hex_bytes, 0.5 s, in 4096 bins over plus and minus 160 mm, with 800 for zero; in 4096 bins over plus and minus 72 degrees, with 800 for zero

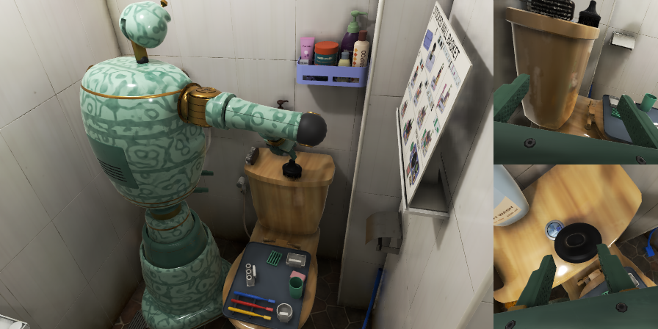R 104 797 1121, 33 86 38, 75 0 -66, 51. L -250 991 1219, 99 0 -12, -12 1 -99, 106. Base. Camera 1228, -4 60 80, 100 7 0

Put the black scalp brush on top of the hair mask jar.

7F37FA8927F980C7FC89D800800800800800800097800800800
